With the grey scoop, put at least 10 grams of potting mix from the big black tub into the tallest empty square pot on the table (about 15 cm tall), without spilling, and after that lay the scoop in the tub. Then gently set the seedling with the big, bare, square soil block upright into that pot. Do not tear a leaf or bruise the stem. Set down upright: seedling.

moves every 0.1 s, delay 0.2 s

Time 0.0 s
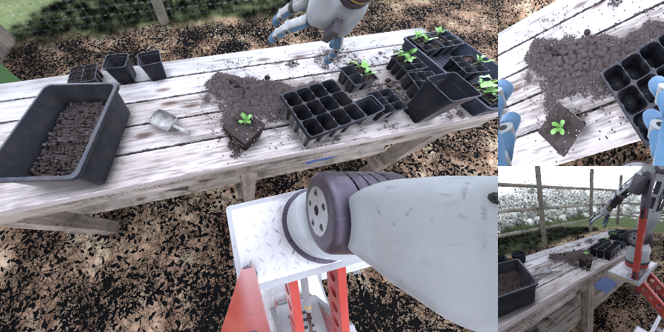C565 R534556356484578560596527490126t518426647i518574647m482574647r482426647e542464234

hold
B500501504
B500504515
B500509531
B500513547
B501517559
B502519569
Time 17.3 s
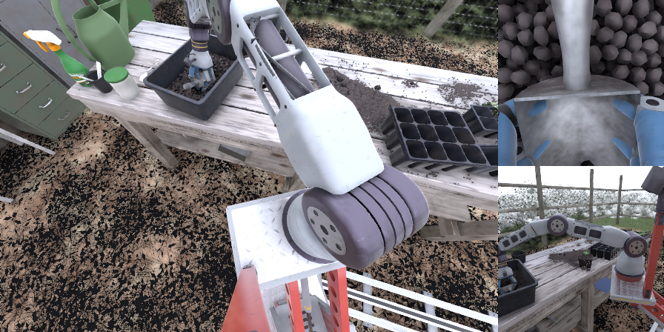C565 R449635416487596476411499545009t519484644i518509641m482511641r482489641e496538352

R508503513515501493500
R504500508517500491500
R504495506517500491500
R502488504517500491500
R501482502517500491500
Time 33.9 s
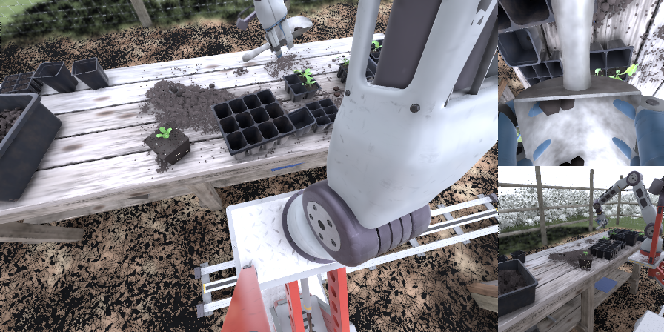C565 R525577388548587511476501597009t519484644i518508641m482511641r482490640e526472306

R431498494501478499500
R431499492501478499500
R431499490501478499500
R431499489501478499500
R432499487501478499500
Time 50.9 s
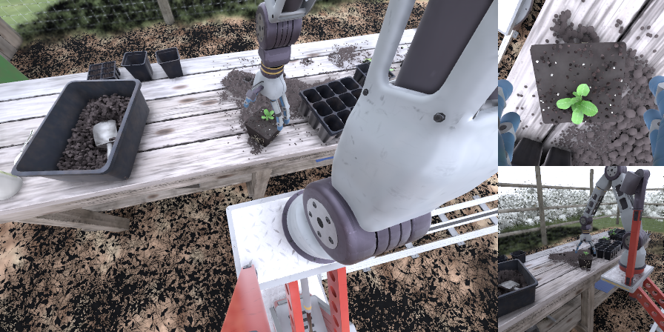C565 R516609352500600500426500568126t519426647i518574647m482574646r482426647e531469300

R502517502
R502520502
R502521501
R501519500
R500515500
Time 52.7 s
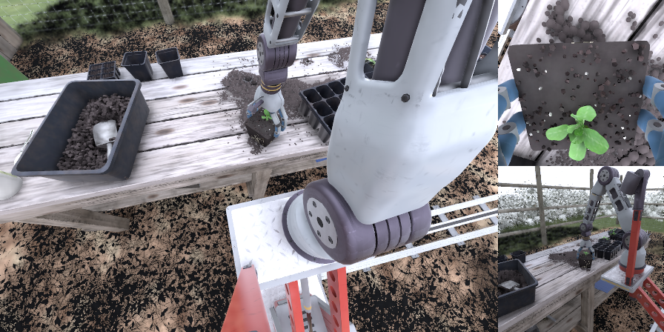C565 R517622352500600500426500568111t519437646i518563647m482564646r482436646e528475311

R500498500r500509502
R500494500t500504501i500493501m500491502
R500486500i500495501m500493502
R500476500
R500466500
R500456500
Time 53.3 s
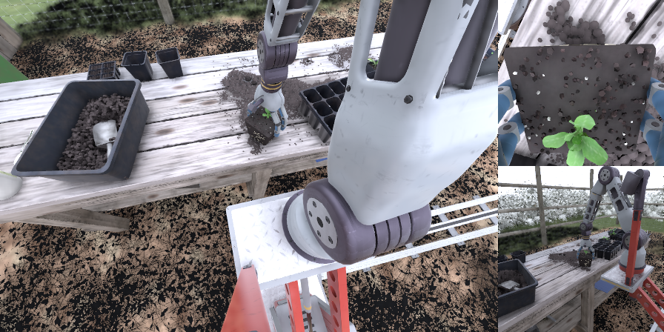C565 R517620352500600500426500568111t519435648i518562648m482562647r482437647e529473309

R500449500
R502446500
R508447501499501500500
R518449502499503500500
R531458504499506500500
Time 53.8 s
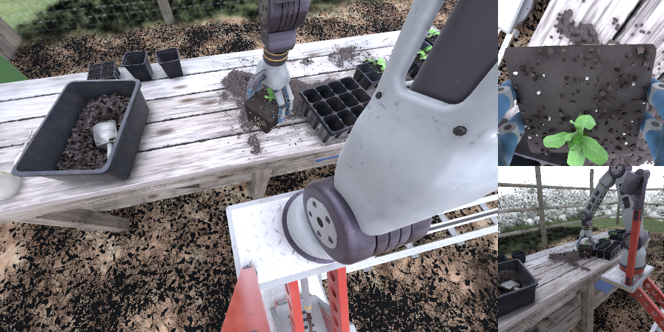C565 R517599352500600501426500568111t519435648i518562648m482562647r482438647e534465291

R543471505500508500500
R552483506500509500500
R556491506500510499500
R558495507500510499500
R558497506500510499500
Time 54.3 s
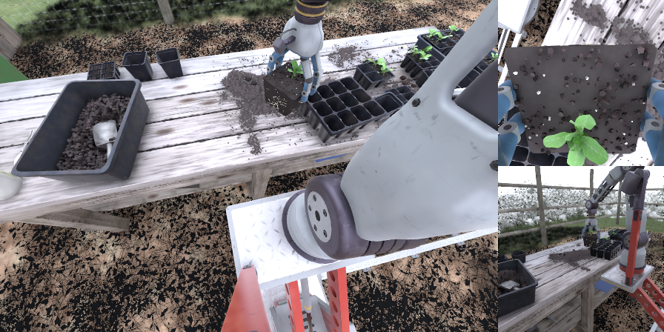C565 R534581354499600500434499575111t519435648i518562648m482562647r482438647e541462278

R559498506500510499500
R559498506500510499500
R559498507500511499500
R558497507500511499500
R558497507500510499500
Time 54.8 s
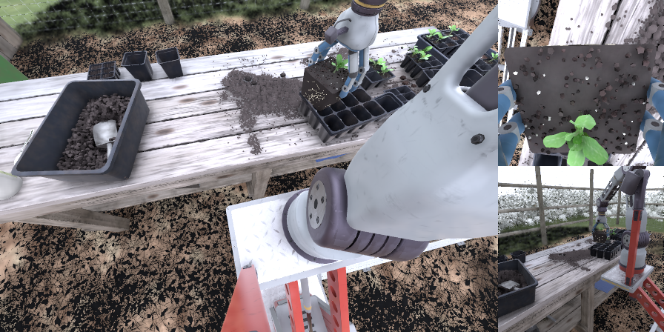C565 R563579356499600500448500585111t519435648i518562648m482562647r482438647e547463280

R558497506500510499500
R558497506500510499500
R556498507500510499500
R551498506500509499500
R542498505500508499500
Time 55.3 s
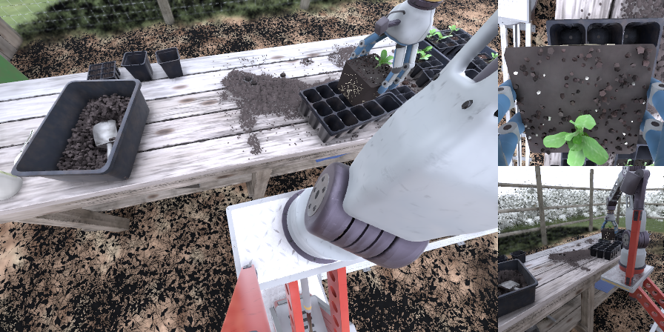C565 R592578359499600500464500593111t519435648i518562648m482562647r482438647e556465288

R531497503500506499500
R520498502
R511499501500502500500
hold
hold
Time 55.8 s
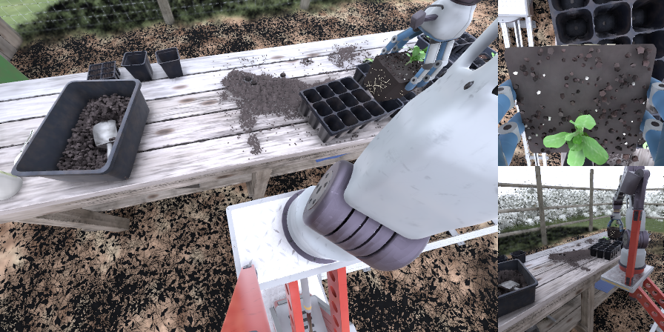C565 R611577361500600500475500597111t519435648i518562648m482562647r482438647e564468293

hold
hold
R500498500 B500499500
B500494500
B500486500
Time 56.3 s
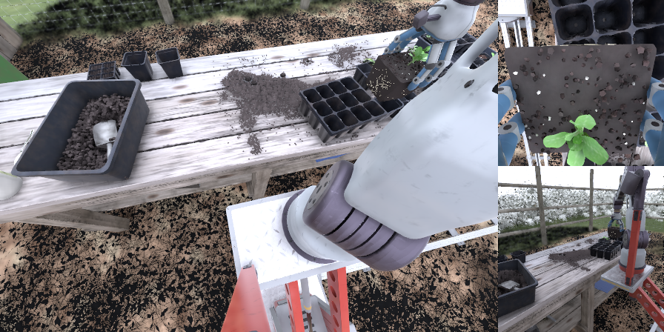C565 R612577361500600500476500597111t519435648i518562648m482562647r482438647e565468294

B500475500
B500464500
B500454500
B499445500
B499438500
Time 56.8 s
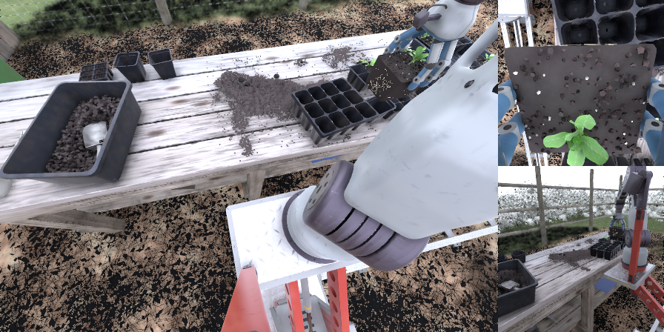C565 R612577361500600500476500597111t519435648i518562648m482562647r482438647e563468293

Rt500502501i500494501m500493501r500509502 B500433500
B500430500
B499427501
B499426501
B499427500
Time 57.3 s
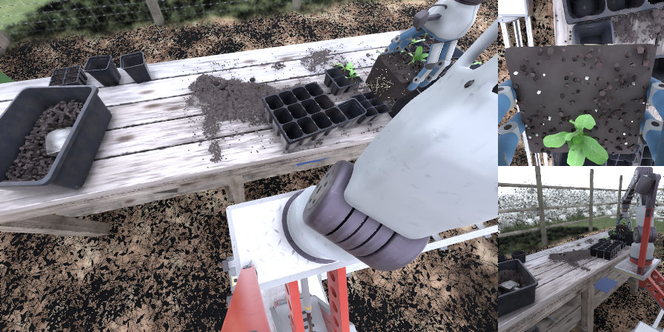C565 R612577361500600500476500597111t519435648i518562648m482562647r482438647e561468293

R500499500 B499431500
B500435500
B500441500
B499448500
Rt500503500 B499457500
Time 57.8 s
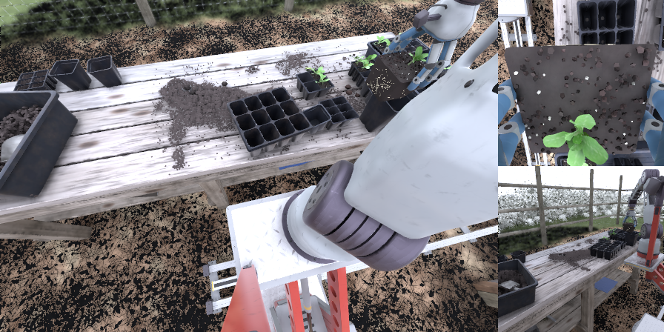C565 R612577361500600500476500597112t519435648i518562648m482562647r482438647e562468293

B500466500
B500477500
B500488500
hold
hold
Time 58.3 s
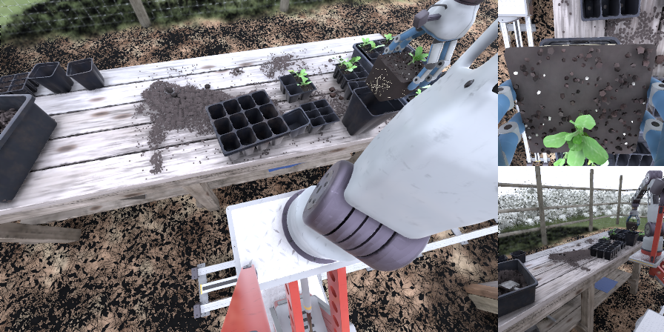C565 R612577361500600500476500597111t519435648i518562648m482562647r482438647e564468293

hold
hold
R500499500
R501502500
R502505500500501500500
R503512500
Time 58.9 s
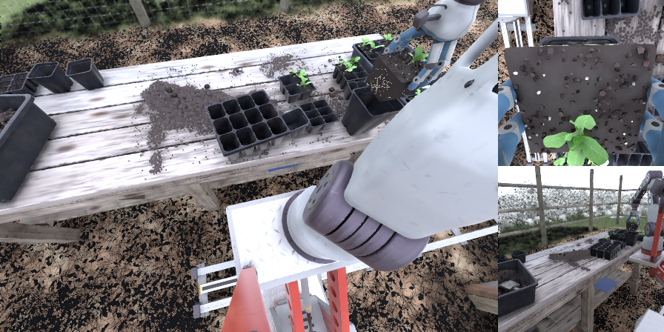C565 R612577361500600500476500597111t519435648i518562648m482562647r482438647e565468294

R504517500500502500500
R504521500
R503522500
R501523500
R500523500
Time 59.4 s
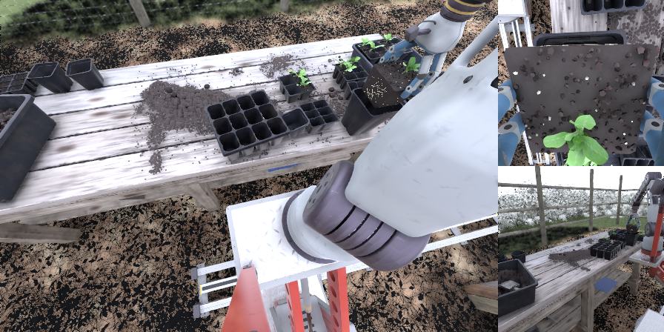C565 R614585362500600500478500598111t519435648i518562648m482562647r482438647e568470297

R500520500
R501518500
R500515499
R500512499
R500509500
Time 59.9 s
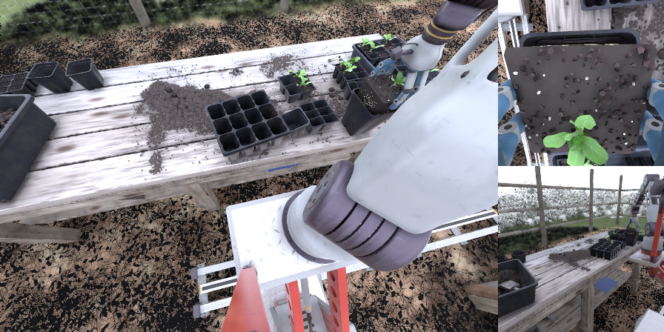C565 R614596362500600500478500598111t519435648i518562648m482562647r482438647e571473302

R500508500
R500507500
R500505500
hold
hold
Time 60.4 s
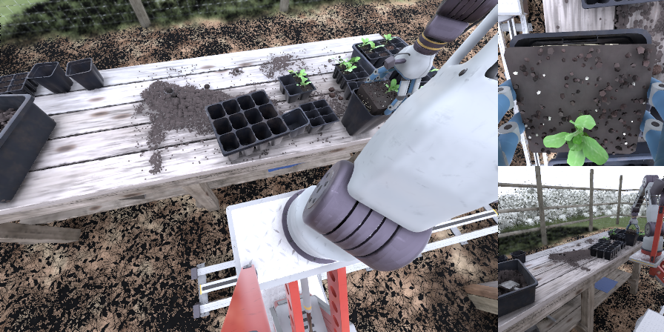C565 R614602361500600500478500598111t519435648i518562648m482562647r482438647e573475304

hold
hold
hold
R499499500
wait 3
R500500499t500501501i500497501m500497501r500504501
Rt500499500i500500501m500500501r500500501
Ri500501500m500501500r500499500
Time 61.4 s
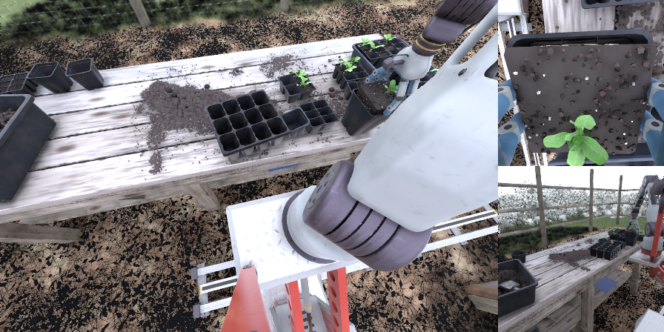C565 R614602361500600500478500598111t519435647i518562648m482562647r482438647e573475305

hold
R500499500t500499500i500501500m500501500r500500499
Rt500498500i500502500m500502500r500498500
Rt500495500i500507500m500507500r500494500
Rt500496499i500506499r500494500
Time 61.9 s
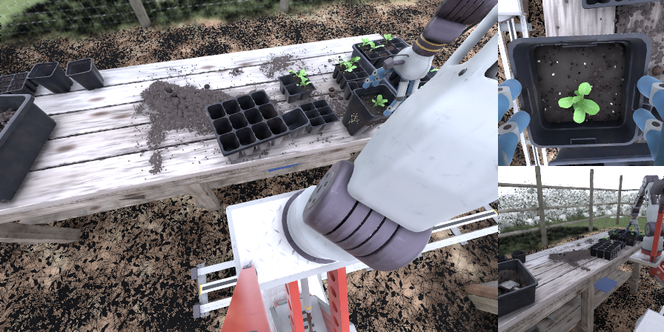C565 R614602361500600500478500598113t519434647i518563648m482564647r482436647e573475305

hold
Rr500498499
R500497500r500499500
R500492500i500501500
R500483500m500500499
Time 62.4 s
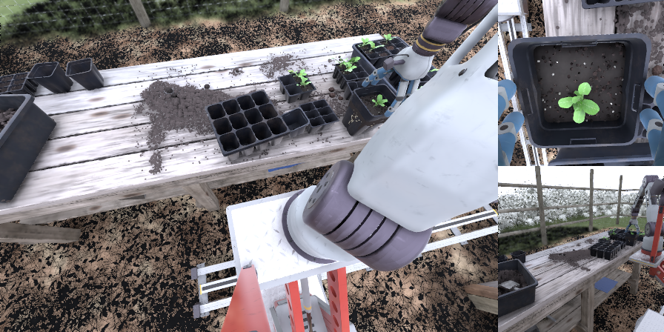C565 R614602361500600500478500598125t519429647i518570647m482571647r482430647e573475305

R500473500
R500464501502501499500
R501459503505501497500m500501500
R503456505509500493500
R505453506514500490500
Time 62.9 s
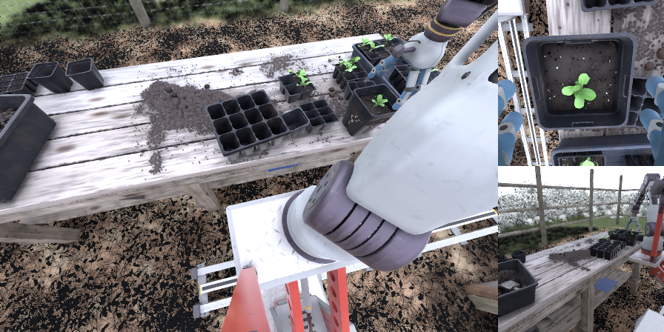C565 R614592361500600501479499598126t519429646i518571647m482570646r482429647e570472299

R505455507517500488500
R505461507516500489500
R504471506512500492500
R503481504508500495500
R501490502504500497500
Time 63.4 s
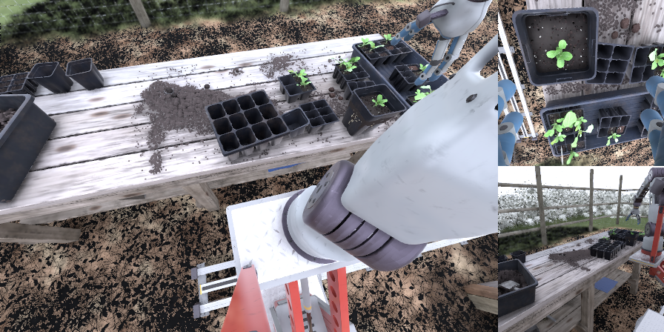C565 R616570365516596523477481595126t519429646i518571647m482571647r482429647e558464283

R500496501502500498500
hold
hold
hold
hold
